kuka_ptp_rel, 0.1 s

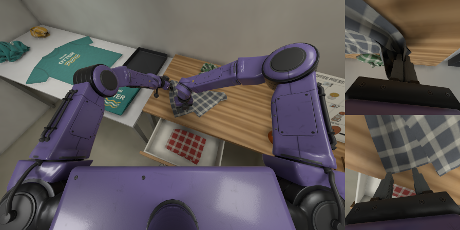R joints 111 12 43 95 98 57 38, 476 -60 902, -1 0 -100, 21 -98 0, 46. L joints 100 -3 19 62 -101 17 51, 694 5 902, 53 -55 -64, 72 69 0, 6. Torso joints 823. Base. Head 0 62. Camera 114 0 1521, 47 0 -88, 0 -100 0

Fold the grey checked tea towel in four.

R: PTP_REL {A1 -0.65, A2 -0.61, A3 -0.11, A4 -0.50, A5 -0.35, A6 -0.58, A7 0.41}
L: PTP_REL {A1 0.02, A2 -0.01, A3 0.02, A4 0.03, A5 0.03, A6 -0.05, A7 -0.01}
L: GRIP(0.0)
